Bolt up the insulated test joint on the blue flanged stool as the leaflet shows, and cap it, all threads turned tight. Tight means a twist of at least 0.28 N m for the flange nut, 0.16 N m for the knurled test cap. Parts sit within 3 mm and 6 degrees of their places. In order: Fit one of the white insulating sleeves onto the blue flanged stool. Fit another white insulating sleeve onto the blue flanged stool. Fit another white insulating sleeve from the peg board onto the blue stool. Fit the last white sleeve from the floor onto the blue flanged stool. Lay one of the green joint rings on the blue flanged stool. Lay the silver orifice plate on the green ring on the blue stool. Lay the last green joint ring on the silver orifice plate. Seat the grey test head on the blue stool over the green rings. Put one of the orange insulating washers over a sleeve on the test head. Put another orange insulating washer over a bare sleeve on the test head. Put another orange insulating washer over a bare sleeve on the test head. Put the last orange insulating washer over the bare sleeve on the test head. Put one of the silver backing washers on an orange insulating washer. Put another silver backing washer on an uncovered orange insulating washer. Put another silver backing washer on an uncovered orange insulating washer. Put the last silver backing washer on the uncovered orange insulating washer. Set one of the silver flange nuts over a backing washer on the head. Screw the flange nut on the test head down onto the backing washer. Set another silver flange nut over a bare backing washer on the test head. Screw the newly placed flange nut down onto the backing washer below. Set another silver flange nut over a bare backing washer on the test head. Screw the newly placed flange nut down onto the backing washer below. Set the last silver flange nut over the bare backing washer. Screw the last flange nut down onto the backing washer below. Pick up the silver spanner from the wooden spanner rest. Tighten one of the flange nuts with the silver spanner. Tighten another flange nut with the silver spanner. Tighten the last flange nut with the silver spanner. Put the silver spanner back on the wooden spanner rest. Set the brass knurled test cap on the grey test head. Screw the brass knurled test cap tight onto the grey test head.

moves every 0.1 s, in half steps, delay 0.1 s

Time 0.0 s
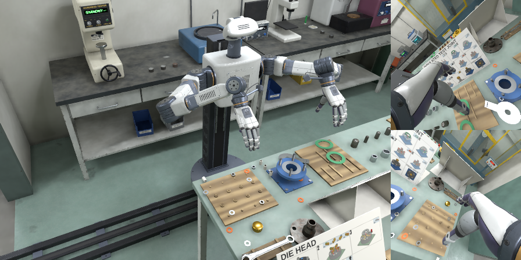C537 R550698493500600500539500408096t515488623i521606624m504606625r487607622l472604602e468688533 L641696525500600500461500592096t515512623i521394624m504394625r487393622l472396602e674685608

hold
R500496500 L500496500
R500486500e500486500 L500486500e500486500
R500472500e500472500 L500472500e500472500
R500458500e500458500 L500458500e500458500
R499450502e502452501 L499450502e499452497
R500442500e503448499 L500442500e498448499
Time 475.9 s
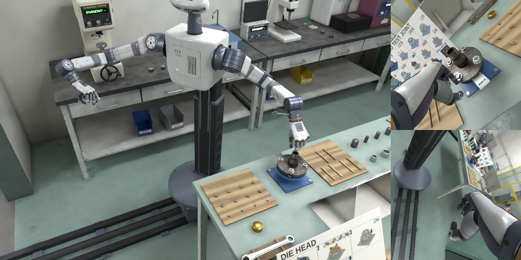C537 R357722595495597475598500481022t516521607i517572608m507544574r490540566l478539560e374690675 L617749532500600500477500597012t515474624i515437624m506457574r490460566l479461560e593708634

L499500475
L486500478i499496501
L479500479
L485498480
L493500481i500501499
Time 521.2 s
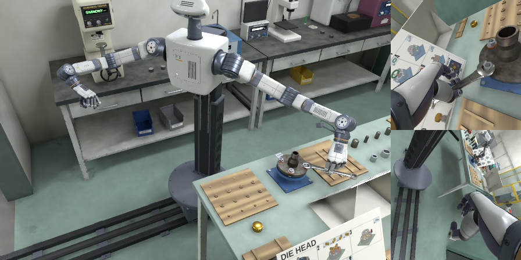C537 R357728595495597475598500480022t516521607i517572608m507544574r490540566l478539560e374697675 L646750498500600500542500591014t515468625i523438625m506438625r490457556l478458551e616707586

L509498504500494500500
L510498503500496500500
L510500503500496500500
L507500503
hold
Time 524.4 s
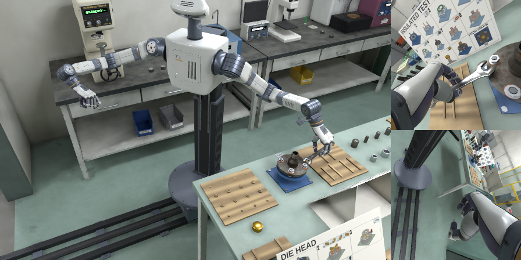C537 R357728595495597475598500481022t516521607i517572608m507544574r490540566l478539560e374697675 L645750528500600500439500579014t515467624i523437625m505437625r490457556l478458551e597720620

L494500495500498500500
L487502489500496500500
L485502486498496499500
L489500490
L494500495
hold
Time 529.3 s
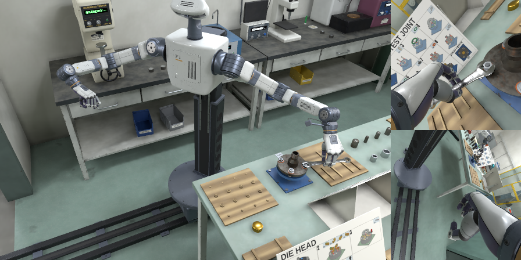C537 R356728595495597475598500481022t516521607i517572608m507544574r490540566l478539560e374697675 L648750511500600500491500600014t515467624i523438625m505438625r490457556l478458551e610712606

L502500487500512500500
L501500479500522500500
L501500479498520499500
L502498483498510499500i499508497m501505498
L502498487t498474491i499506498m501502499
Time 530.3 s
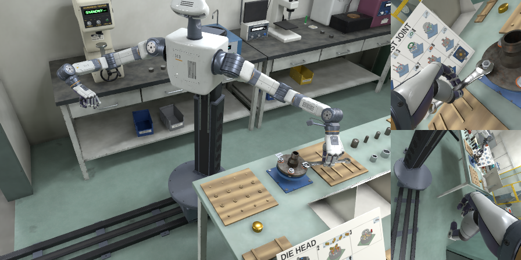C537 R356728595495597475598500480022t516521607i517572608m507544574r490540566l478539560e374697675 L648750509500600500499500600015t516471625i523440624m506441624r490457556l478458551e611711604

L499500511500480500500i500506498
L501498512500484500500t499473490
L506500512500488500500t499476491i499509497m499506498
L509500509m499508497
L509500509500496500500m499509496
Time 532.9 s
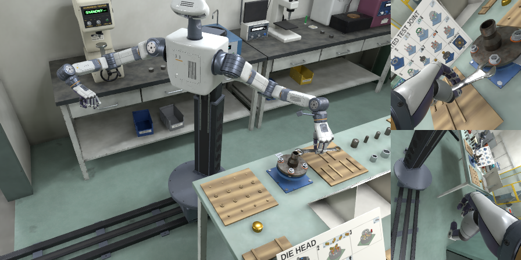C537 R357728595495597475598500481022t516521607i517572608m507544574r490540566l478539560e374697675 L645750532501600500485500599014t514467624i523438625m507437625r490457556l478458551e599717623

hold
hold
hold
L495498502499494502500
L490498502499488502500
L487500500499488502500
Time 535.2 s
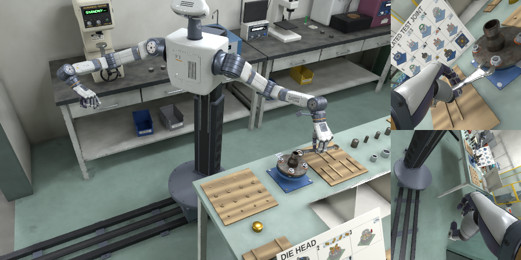C537 R357728595495597475598500481022t516521607i517572608m507544574r490540566l478539560e374697675 L645750533500600500478500598014t515467624i523438625m506437625r490457556l478458551e598718623

L498498486500518500500
L498498481500522500500
L495498482500518500500
L492498485500512500500
L491498491500506500500
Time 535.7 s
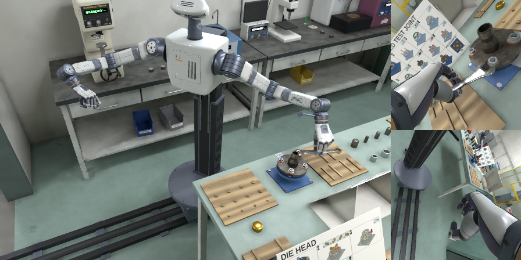C537 R357728595495597475598500481022t516521607i517572608m507544574r490540566l478539560e374697675 L644750529500600500492500600014t515467624i523438625m506437625r490457556l478458551e601716621

L489498495
hold
hold
hold
hold
L507498503t505478492
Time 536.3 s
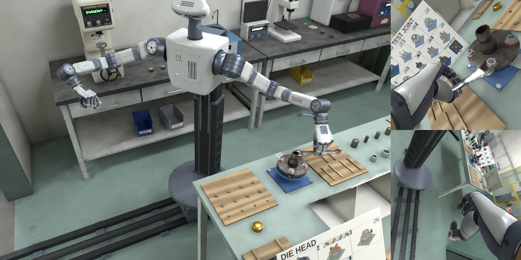C537 R357728595495597475598500481022t516521607i517572608m507544574r490540566l478539560e374697675 L643750529500600500493500600014t514467624i523438625m506437625r490457556l478458551e601716620

L516498508
L516498508
hold
hold
hold
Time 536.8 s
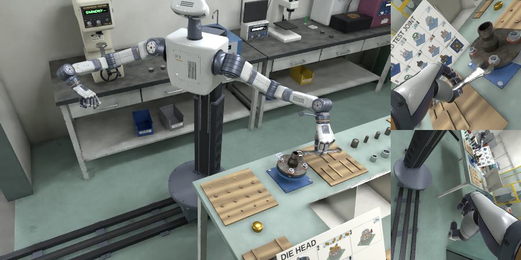C537 R357728595495597475598500480022t516521607i517572608m507544574r490540566l478539560e374697675 L645750530500600500494500600014t516467624i523437625m506438625r490457556l478458551e602716620

hold
Lt502478492i499511496
hold
hold
L498498495500506500500
L496498489498514499500
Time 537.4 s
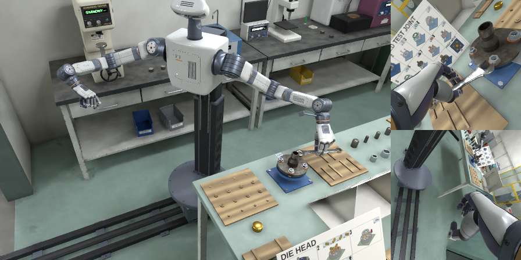C537 R357728595495597475598500481022t516521607i517572608m507544574r490540566l478539560e374697675 L645750530500600500494500600014t516467624i524438625m506438625r490457556l478458551e602715620

L494496484498520499500
L493498483500522500500
L489498486500516500500
L486498491
hold
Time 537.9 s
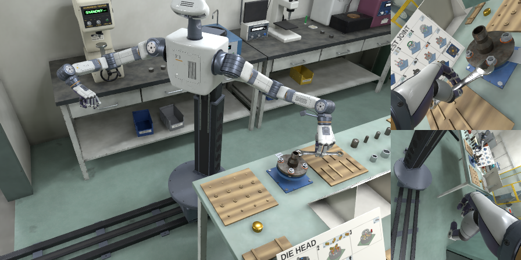C537 R357728595495597475598500481022t516521607i517572608m507544574r490540566l478539560e374697675 L644750526500600500508500600014t516467624i524437625m506438625r490457556l478458551e604714617

Lt501478492m499508497
hold
hold
L506498505
L518498509
L518498509
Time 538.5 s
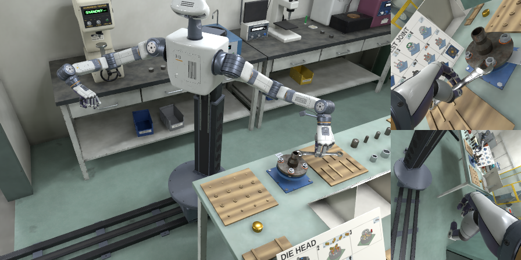C537 R357728595495597475598500480022t516521607i517572608m507544574r490540566l478539560e374697675 L644749526500600499508501600014t515467624i523437625m505438625r490457556l478458551e604714617

hold
hold
hold
hold
hold
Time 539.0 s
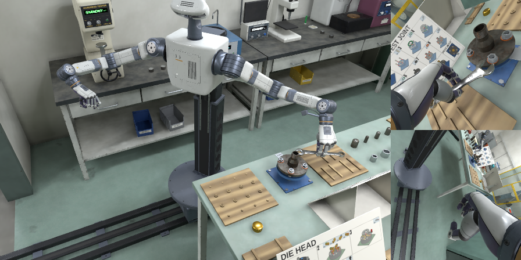C537 R357728595495597475598500480022t516521607i517572608m507544574r490540566l478539560e374697675 L646749527500600499508501600014t515467624i524437625m505438625r490457556l478458551e605714617

hold
L500500496500504500500
L498500490502508501500
L498500481502512501500
L495498478502514501500
L492500480500512500500
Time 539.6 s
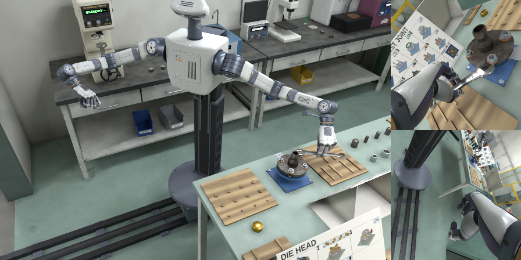C537 R357728595495597475598500481022t516521607i517572608m507544574r490540566l478539560e374697675 L646750525500600500513500599014t515467624i524437625m505438625r490457556l478458551e606713615

L487500485
L486500493
L487496496500502500500
L491498500
hold
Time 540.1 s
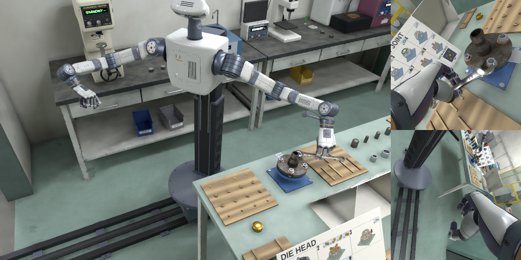C537 R357728595495597475598500481022t516521607i517572608m507544574r490540566l478539560e374697675 L643750522500600500518500598014t515467624i524437625m505438625r490457556l478458551e607713612

hold
hold
L496498500
L492498498
L487498498
L487498498
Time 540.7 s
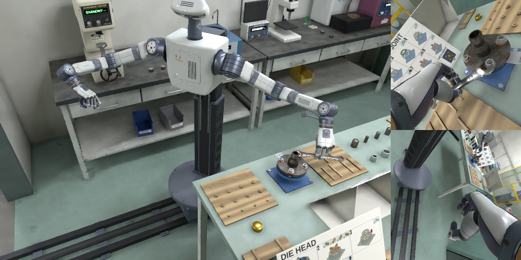C537 R357728595495597475598500481022t516521607i517572608m507544574r490540566l478539560e374697675 L642750522500600500519500598014t515467624i524437625m505438625r490457556l478458551e607713613

L491500500
L496500500
hold
hold
L497498488500514500500
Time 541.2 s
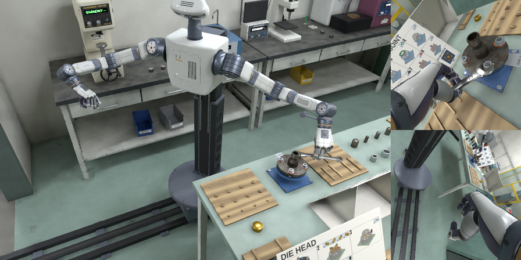C537 R357728595495597475598500481022t516521607i517572608m507544574r490540566l478539560e374697675 L640750522500600500519500598014t515467624i524437625m505438625r490457556l478458551e606714613

L495498478500526500500
L497498479500524500500
hold
hold
hold
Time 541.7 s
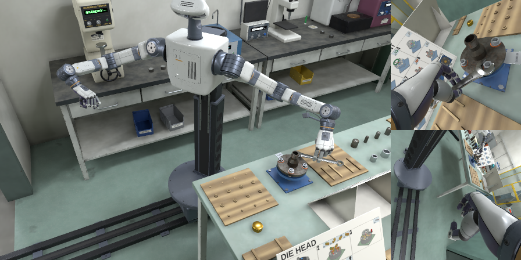C537 R357728595495597476598500481022t516521607i517572608m507544574r490540566l478539560e374697675 L640750518500600501532500595014t515467624i524437625m505438625r490457556l478458551e609712609

hold
L500498500
L498498495500506500500
L496498485500518500500
L493498481500522500500
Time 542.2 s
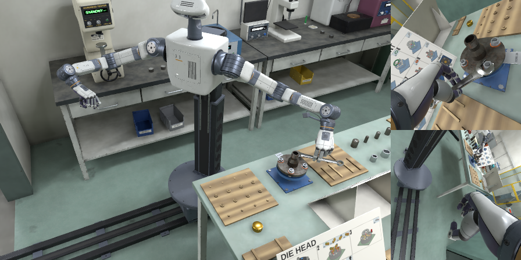C537 R357728595495597475598500481022t516521607i517572608m507544574r490540566l478539560e374697675 L640750518500600500534500594014t515467624i524437625m505438625r490457556l478458551e609712608

L495500487
L499500497500506500500
hold
hold
L500498500
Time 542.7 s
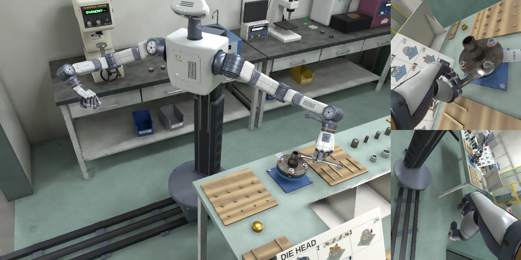C537 R357728595495597475598500481022t516521607i517572608m507544574r490540566l478539560e374697675 L639750516500600500542500591014t515467624i524437625m505438625r490457556l478458551e611711605

hold
L496498494500506500500
L494500486500518500500
L493500481500522500500
L494500488
L497498496
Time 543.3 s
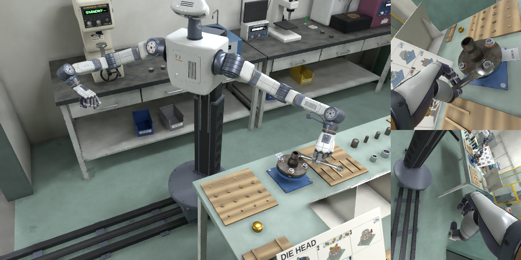C537 R357728595495597475598500481022t516521607i517572608m507544574r490540566l478539560e374697675 L638750513500600501551500586014t515467624i524437625m505438625r490457556l478458551e612710601

hold
hold
L500498500
L499498497500504500500
L495498491500514500500
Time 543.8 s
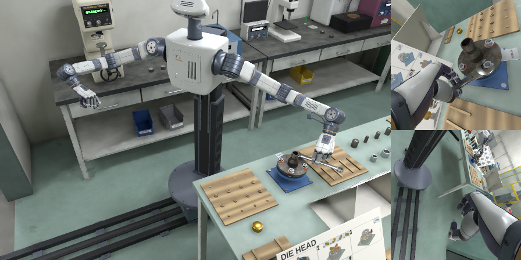C537 R357728595495597475598500481022t516521607i517572608m507544574r490540566l478539560e374697675 L638750513500600501551500586014t515467624i524437625m505438625r490457556l478458551e612710601

L491498482500522500500
L492500485500518500500
hold
L500498500500502500500
Lt501478492m500509496
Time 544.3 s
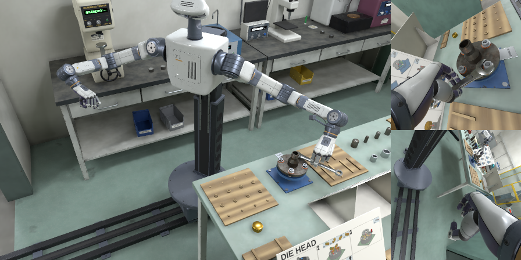C537 R357728595495597475598500481022t516521607i517572608m507544574r490540566l478539560e374697675 L637750511500600501561499579014t515467624i524437625m505438625r490457556l478458551e614709597

L500498500
L498500499500502500500
L497500496500506500500
L497498496
hold
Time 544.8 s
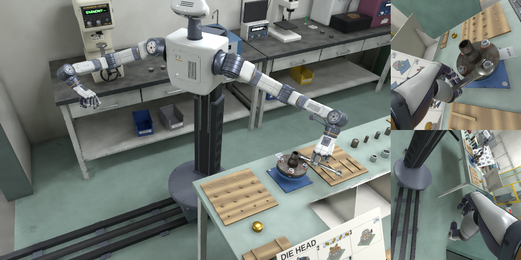C537 R357728595495597475598500481022t516521607i517572608m507544574r490540566l478539560e374697675 L636750510500600501563500578014t515467624i524437625m506438625r490457556l478458551e614709596

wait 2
L500500500
hold
L504500500
L507498499500498500500
L512498499
L512498499500496500500
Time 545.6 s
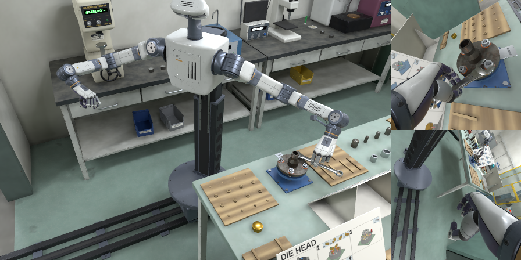C537 R357728595495597475598500481022t516521607i517572608m507544574r490540566l478539560e374697675 L637750510500600501562500578014t515467624i524437625m506438625r490457556l478458551e614709595

hold
hold
hold
L510498503500498500500
L522498506500492500500
L525498517500480500500
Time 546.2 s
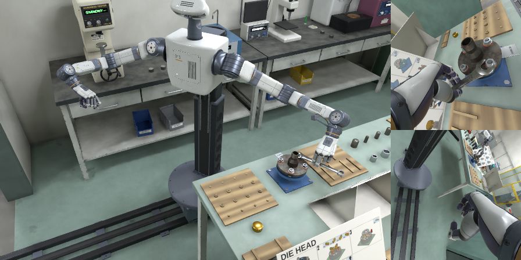C537 R356728595495597475598500480022t516521607i517572608m507544574r490540566l478539560e374697675 L639750510500600501561500580014t515467624i524437625m506438625r490457556l478458551e615708595

L520498527500470500500
L515498538498464499500
L512498539498462499500
L511500541501460498500
L508498539500460500500
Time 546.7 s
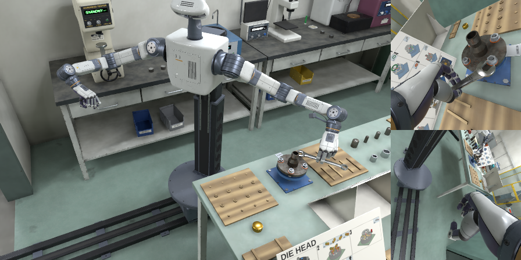C537 R357728595495597475598500480022t516521607i517572608m507544574r490540566l478539560e374697675 L644749517500600500540500592014t514467624i524438625m506437625r490457556l478458551e612711604

L505498540500460500500
L502498541500460500500
L500500542500460500500
L497500543500460500500
L494498541500460500500
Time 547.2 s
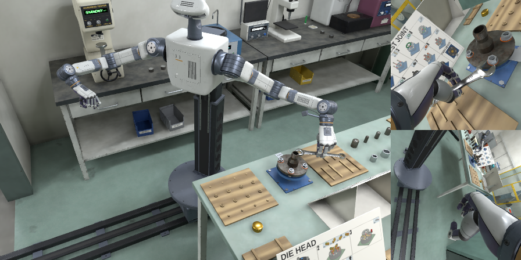C537 R357728595495597475598500480022t516521607i517572608m507544574r490540566l478539560e374697675 L645750527500600500504500600014t514467624i524438625m506437625r490457556l478458551e603715619

L490498540500460500500
L487498540500460500500
L486500538500462500500
L489500532500470500500
L491500523500478500500
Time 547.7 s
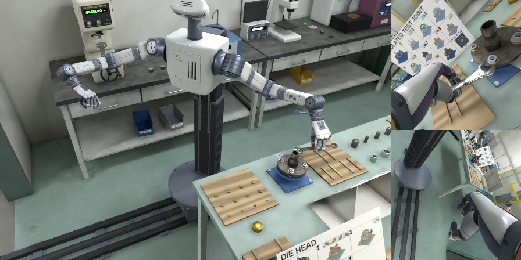C537 R357728595495597475598500480022t516521607i517572608m507544574r490540566l478539560e374697675 L643749537500600500470500596014t514467624i524438625m506437625r490457556l478458551e593718628

L497498512502488501500
L498498504t503478492m500510496
hold
hold
hold
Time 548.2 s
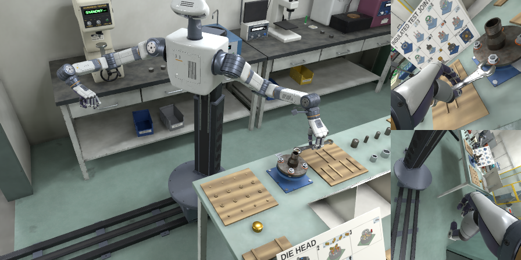C537 R357728595495597475598500481022t516521607i517572608m507544574r490540566l478539560e374697675 L642749539500600501463499593014t514467624i524438625m506437625r490457556l478458551e592718630

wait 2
L497502496498496499500
L495504493498490499500
L489504490498490499500
L489500490
L490500493500498500500
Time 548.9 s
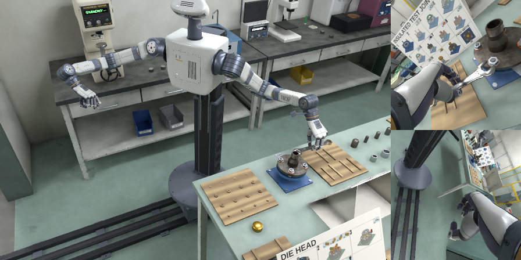C537 R357728595495597475598500481022t516521607i517572608m507544574r490540566l478539560e374697675 L640750538500600500459500591014t514467624i524438625m506437625r490457556l478458551e591720629

L492500494500498500500
hold
L496498498t504478492
hold
hold
hold
